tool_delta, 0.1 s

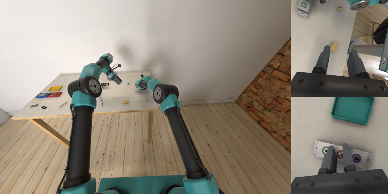R -38 645 848, -25 82 52, 90 0 44, 17. L -228 478 715, 64 75 -15, 17 -34 -93, 40. Camera 687, 0 68 74, 100 0 0

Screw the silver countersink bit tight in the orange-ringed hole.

R501500499510500486500 L500500500
